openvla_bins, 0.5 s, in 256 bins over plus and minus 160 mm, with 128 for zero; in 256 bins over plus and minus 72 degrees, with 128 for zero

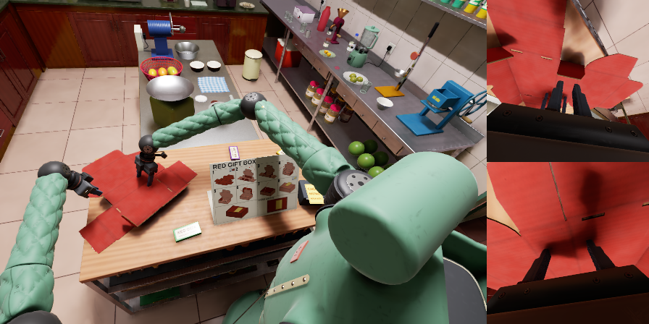R -493 86 1162, -33 79 51, 78 53 -33, 70. L -615 122 981, 11 39 91, -79 -53 32, 19. Base. Camera 1006, 13 -65 -75

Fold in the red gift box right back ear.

128 128 128 128 128 128 162 152 137 125 125 126 129 95 128 128 128
